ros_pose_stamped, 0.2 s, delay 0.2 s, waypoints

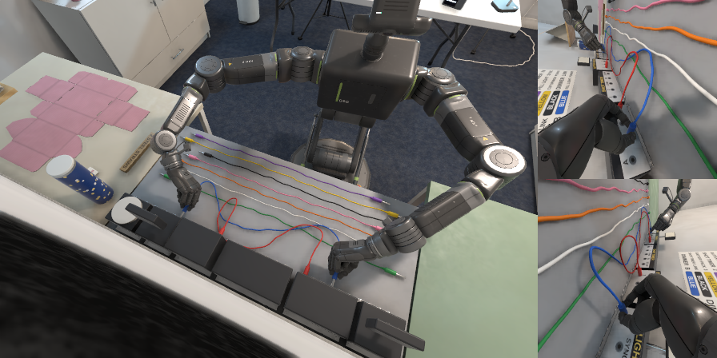R 658 -461 39, 67 -7 -74, 10 100 0, 3, tips 15 33 124, 16 58 126, 7 45 65, -10 42 58, -22 41 52. L 716 56 38, 67 -7 -74, 11 99 0, 1, tips 15 -36 124, 16 -59 125, 7 -45 63, -10 -42 56, -22 -42 51. Base. Camera 870 -75 789, -46 -18 -87, -31 95 -3
right_pose: {position: {x: 0.6583, y: -0.4612, z: 0.0390}, orientation: {x: 0.046, y: 0.932, z: -0.019, w: 0.359}}
right_gripper: {position: 0.0027}
right_thumb: {thumb_x: 0.0150, thumb_y: 0.0335, thumb_z: 0.1239}
right_index: {index_x: 0.0158, index_y: 0.0578, index_z: 0.1256}
right_middle: {middle_x: 0.0068, middle_y: 0.0446, middle_z: 0.0651}
right_ring: {ring_x: -0.0101, ring_y: 0.0421, ring_z: 0.0575}
right_little: {little_x: -0.0217, little_y: 0.0408, little_z: 0.0523}
left_pose: {position: {x: 0.7165, y: 0.0556, z: 0.0379}, orientation: {x: 0.050, y: 0.932, z: -0.019, w: 0.359}}
left_gripper: {position: 0.0012}
left_thumb: {thumb_x: 0.0151, thumb_y: -0.0356, thumb_z: 0.1239}
left_index: {index_x: 0.0157, index_y: -0.0588, index_z: 0.1251}
left_middle: {middle_x: 0.0069, middle_y: -0.0446, middle_z: 0.0631}
left_ring: {ring_x: -0.0096, ring_y: -0.0419, ring_z: 0.0558}
left_little: {little_x: -0.0219, little_y: -0.0422, little_z: 0.0507}
base: {forward: 0.0000, left: 0.0000, turn_left: 0.000}

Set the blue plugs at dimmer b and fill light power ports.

right_pose: {position: {x: 0.6635, y: -0.4621, z: 0.0388}, orientation: {x: 0.051, y: 0.933, z: -0.020, w: 0.357}}
right_gripper: {position: 0.0000}
right_thumb: {thumb_x: 0.0160, thumb_y: 0.0405, thumb_z: 0.1219}
right_index: {index_x: 0.0167, index_y: 0.0508, index_z: 0.1235}
right_middle: {middle_x: 0.0068, middle_y: 0.0446, middle_z: 0.0648}
right_ring: {ring_x: -0.0096, ring_y: 0.0413, ring_z: 0.0573}
right_little: {little_x: -0.0214, little_y: 0.0412, little_z: 0.0517}
left_pose: {position: {x: 0.7220, y: 0.0549, z: 0.0377}, orientation: {x: 0.050, y: 0.931, z: -0.018, w: 0.360}}
left_gripper: {position: 0.0002}
left_thumb: {thumb_x: 0.0169, thumb_y: -0.0495, thumb_z: 0.1189}
left_index: {index_x: 0.0182, index_y: -0.0457, index_z: 0.1202}
left_middle: {middle_x: 0.0069, middle_y: -0.0446, middle_z: 0.0630}
left_ring: {ring_x: -0.0097, ring_y: -0.0418, ring_z: 0.0564}
left_little: {little_x: -0.0215, little_y: -0.0419, little_z: 0.0512}
base: {forward: -0.0002, left: -0.0005, turn_left: 0.000}
